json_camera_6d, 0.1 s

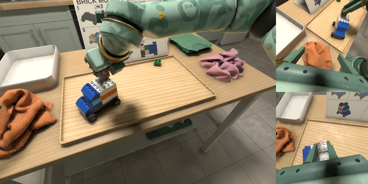R -114 -70 422, -43 24 87, 72 -49 49, 30. L -364 5 322, 44 24 87, 70 51 -50, 110. Base. Head -21 45. Camera 381, 0 -70 -71
{"right": {"position": [-0.114, -0.070, 0.422], "rotation": [-0.545, -0.838, -0.039, 0.720, -0.491, 0.491], "gripper": 0.030}, "left": {"position": [-0.364, 0.005, 0.322], "rotation": [0.562, -0.825, -0.052, 0.702, 0.510, -0.497], "gripper": 0.110}, "base": [0.000, 0.000, 0.000], "head": [-0.362, 0.788]}

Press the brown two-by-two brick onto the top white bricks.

{"right": {"position": [-0.115, -0.068, 0.424], "rotation": [-0.544, -0.838, -0.041, 0.720, -0.491, 0.491], "gripper": 0.016}, "left": {"position": [-0.364, 0.005, 0.322], "rotation": [0.562, -0.825, -0.053, 0.702, 0.510, -0.497], "gripper": 0.110}, "base": [0.000, 0.000, 0.000], "head": [-0.363, 0.790]}
